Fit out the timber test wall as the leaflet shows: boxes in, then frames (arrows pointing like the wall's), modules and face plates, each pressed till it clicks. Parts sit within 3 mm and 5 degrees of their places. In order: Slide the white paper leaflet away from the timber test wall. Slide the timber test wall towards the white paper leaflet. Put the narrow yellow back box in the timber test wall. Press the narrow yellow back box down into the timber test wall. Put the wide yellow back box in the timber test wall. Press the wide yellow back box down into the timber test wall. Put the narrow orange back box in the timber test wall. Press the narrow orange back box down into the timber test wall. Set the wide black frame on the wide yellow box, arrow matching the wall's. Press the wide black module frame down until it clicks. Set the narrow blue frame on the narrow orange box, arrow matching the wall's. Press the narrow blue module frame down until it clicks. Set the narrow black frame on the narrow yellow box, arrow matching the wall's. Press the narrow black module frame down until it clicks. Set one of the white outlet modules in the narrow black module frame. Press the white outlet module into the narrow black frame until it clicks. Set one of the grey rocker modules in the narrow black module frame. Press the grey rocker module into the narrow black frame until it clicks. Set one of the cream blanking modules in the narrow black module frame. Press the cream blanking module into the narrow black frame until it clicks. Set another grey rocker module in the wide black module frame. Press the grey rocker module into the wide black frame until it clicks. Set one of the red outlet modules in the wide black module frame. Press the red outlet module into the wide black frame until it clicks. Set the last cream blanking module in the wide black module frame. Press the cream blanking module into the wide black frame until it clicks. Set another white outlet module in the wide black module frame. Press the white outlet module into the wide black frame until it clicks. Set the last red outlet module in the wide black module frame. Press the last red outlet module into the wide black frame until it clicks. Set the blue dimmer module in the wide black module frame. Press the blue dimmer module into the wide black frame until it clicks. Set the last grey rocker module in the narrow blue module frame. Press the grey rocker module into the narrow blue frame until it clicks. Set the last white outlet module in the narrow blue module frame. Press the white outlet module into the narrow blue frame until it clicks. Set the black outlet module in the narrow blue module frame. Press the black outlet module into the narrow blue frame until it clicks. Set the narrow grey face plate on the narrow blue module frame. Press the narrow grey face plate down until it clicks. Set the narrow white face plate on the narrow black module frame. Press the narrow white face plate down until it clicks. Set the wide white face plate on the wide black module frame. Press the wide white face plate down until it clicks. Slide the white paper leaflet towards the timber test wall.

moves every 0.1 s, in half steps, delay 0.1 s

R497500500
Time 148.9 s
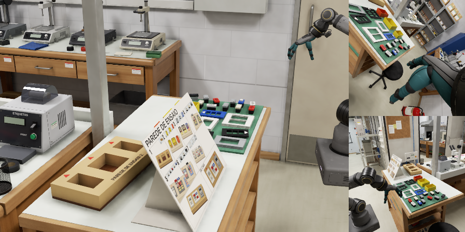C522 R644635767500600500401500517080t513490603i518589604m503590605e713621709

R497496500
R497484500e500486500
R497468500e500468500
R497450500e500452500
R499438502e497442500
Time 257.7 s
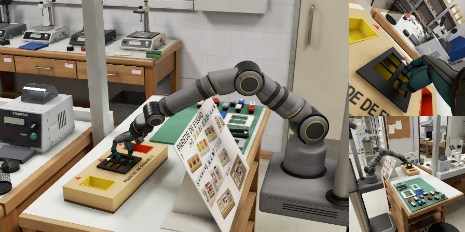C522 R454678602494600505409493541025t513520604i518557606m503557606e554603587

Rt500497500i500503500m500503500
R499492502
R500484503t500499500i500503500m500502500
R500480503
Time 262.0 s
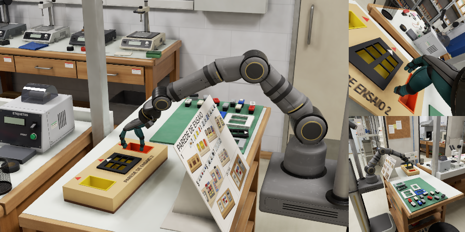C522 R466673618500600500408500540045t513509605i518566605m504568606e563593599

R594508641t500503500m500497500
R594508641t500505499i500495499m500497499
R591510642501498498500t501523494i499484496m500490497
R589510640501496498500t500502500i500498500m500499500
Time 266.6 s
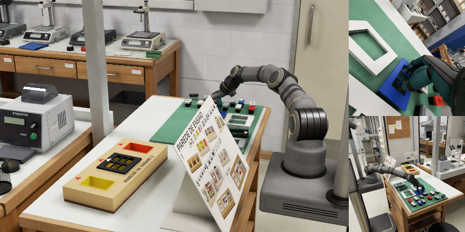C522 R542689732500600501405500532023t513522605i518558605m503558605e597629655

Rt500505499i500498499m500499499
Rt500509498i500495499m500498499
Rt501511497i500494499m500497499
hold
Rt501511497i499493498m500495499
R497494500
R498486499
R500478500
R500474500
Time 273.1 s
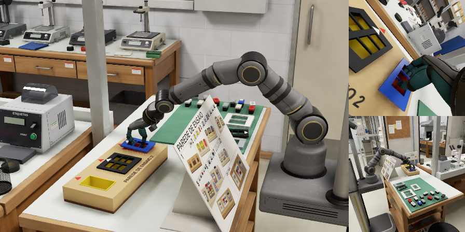C522 R465677628501599513409496540023t513522605i517557605m503557605e558597595

R501502496497498500500
R501502496494500498500
R501504498490500497500
R500506503487500497500
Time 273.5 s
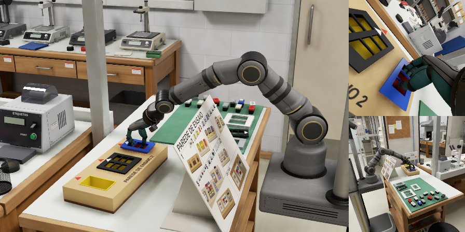C522 R465677627501599511408496540023t512522605i518557605m503558606e558597595

R501508506486500499500
R501506506488500498500t501511497m500495498
R501504506
R500502503496500499500
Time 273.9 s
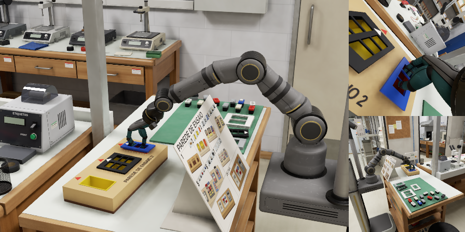C522 R465678627502600504408501540022t512522604i518557605m503558605e558598599

R500502503
hold
hold
R500500503500502500500t502511497
R500498503503504500500
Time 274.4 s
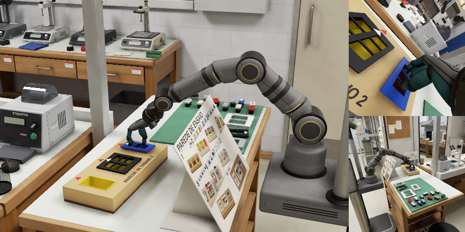C522 R465678627502600503408501540022t512522604i518557605m503557605e558598600

R499498504503506500500
R499498504
R497498503504504498500
R499500502508502496500
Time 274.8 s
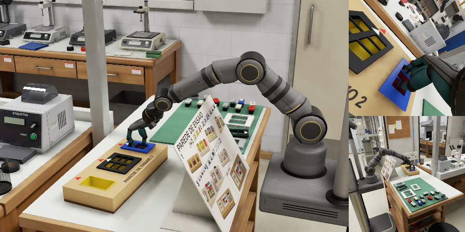C522 R465678628503600504409501542023t513522604i518557605m503557605e558598599

R500502500512500495500
R500504497515500494500
R498504499512500495500
hold
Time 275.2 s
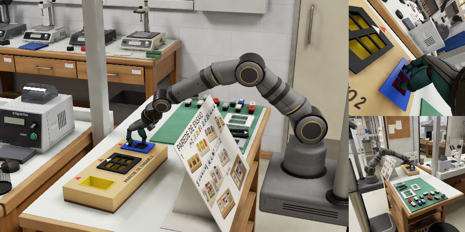C522 R465678628505599509410501543023t513522604i518557605m503557605e557599596

hold
hold
Rt501508498i499496499m500497499
Rt500503500i500499500m500499500
R502498501t500499500i500501500m500501500
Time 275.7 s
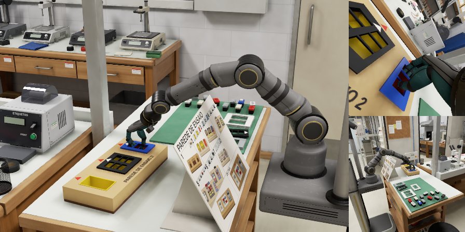C522 R465679628507599512410501543023t513522604i518557605m503557605e556600595

Rt500499500i500501500m500501500
Rt500498500i500502500m500502500
Rt500498500i500503500m500503500
R500490500t500498500
R500482500t500498500
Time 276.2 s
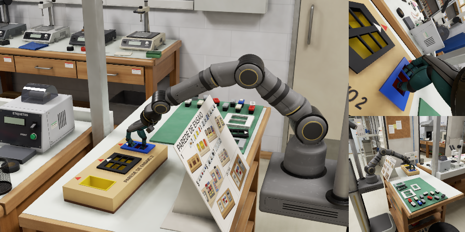C522 R465679628507599513410501543028t513519605i518560605m503560606e556600595

R500478500
R500482503t500498500i500502500m500502500
R500488503499500502500t500493500i500507500m500507500
Rt500487500i500513500m500512500
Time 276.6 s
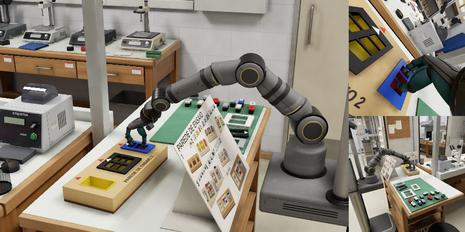C522 R465676628507599513410501543033t512517605i518562605m503563606e557599595

R500496503496500502500t500483500i500516500m500516500
R502498504493498502500t500486500i499514500m500514500
R502498504492498504500
R502498504492498504500
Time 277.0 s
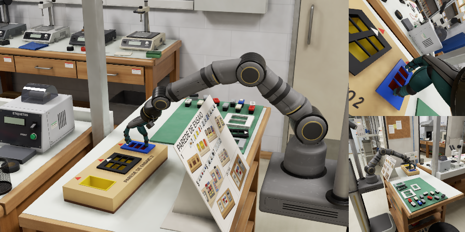C522 R465675628506599511410500543064t512501605i518578606m503578606e557598595

R502498504492500504500
R502498501492500504500
R502500504492500504500
R502500504492498504500
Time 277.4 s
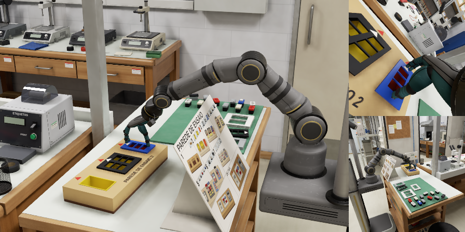C522 R465675628503600506409500542072t512497605i517582606m503582606e559597598

R500500503492498504500
R502500504492498504500
hold
R502500504495500503500
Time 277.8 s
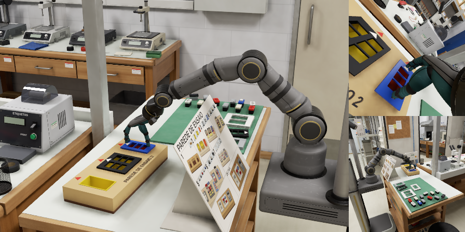C522 R465675628501600502409500541072t512497605i517582606m503582606e559597601

R500506500
R502514501
R502522501
R502524501
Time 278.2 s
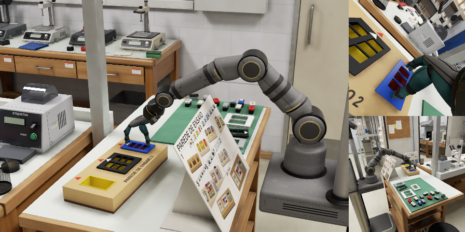C522 R465676628500600500409500541072t512497605i517582606m503582606e559597601

R502526501
R502530501m501500500
R502532501t501500500
R502534501
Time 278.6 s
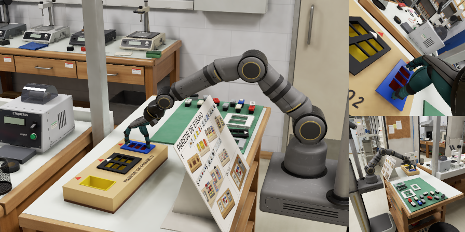C522 R465677628498600500409499541072t512496604i517582606m503581605e559597601

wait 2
Rt501502500
Ri501500500m500501502
hold
Rt501503501
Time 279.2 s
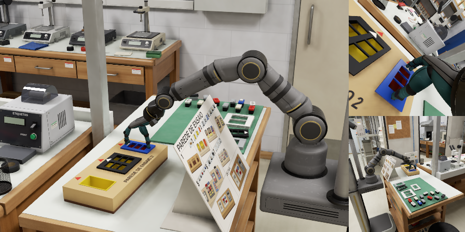C522 R465677628499600500409499541073t512495604i518582606m503581604e559598601

R503520500t501500501i500502500m501505502
R503500500
R513474506500504497500m501506502
R529450516500514497500m500506501
R556436533498532499500t500505500i500495500m499493500
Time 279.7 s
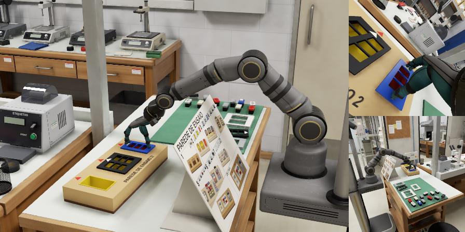C522 R466676628499600500409499542075t513496605i518584606m504584606e559597601

R590440551498554499500t499511500i500489500m499491499
R610460561498574499500i500489500m500491499e556452460
R616476567500586500500t500509499i500490499m500491499
R610490564500590500500t500510500i500490500m500488500
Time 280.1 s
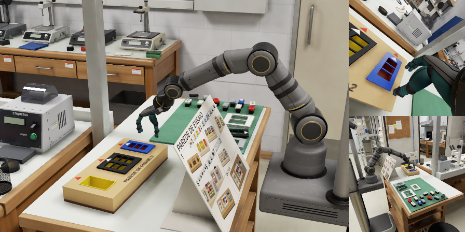C522 R477667635500600500421500562058t513505605i518574606m503578606e567590596

R604498562500592500500t500504500i500495500m500489500
R598502557501594498500t500504500i500495500m500495500
R594506556501594498500t500503500m500497500
R591506553501594498500t500499500i500499500m500499500
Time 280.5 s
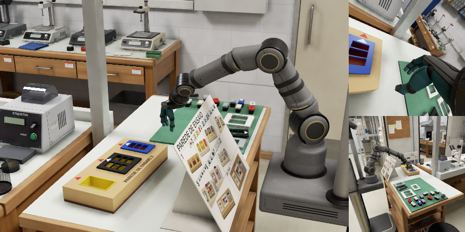C522 R494666644499600499461500592041t513512605i518566605m503566605e572586591

R589508552501594498500t501516497i499489498m500493498
R588510551500594497500t500502500i500499500m500499500
R586510550500594497500i500502500
R586512550500594497500
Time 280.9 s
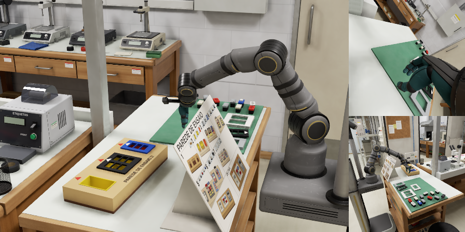C522 R511667653499600500518501598029t513519604i517560605m503562605e569588589

R586514550501592498500
R588516551501592498500
R589516552500592500500
R592518555500592500500
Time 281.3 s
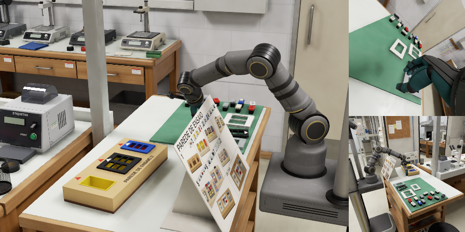C522 R523669660500600500560500580035t513516605i518564605m503564605e565591591

R597520556500592500500
R603526561500592500500
R610532564498590499500
R610536564498584499500
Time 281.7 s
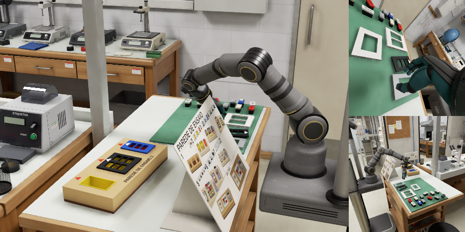C522 R538673669499600500592501540035t513515605i518564605m503564605e560596598

R604542559498572499500
R583542547500554500500
R559538532500534500500
R536530519500518500500
